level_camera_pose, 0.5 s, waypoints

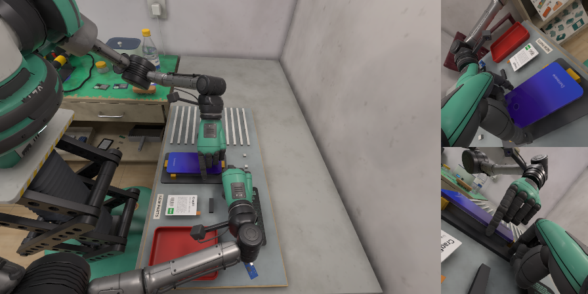R 48 512 325, -7 76 64, -7 -65 76, 0, tips 21 44 81, 17 52 126, 6 44 74, -10 40 66, -22 38 60. L -15 493 366, 0 100 -1, -3 1 100, 60, tips 15 5 124, 15 -98 125, 6 -43 74, -10 -40 66, -22 -39 59. Base. Camera 538, 5 75 66, 100 -6 0
R512628331493576564493435576000t500500500i500500500m500500500r500500500l500500500 L496623341500600499497501600060t500500500i500500500m500500500r500500500l500500500 B500500500

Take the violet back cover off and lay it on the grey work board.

R512631332492577563493437577000i502487496 L496623341500600499497501600033t501475500i501525500m500500498r500499499l501499498
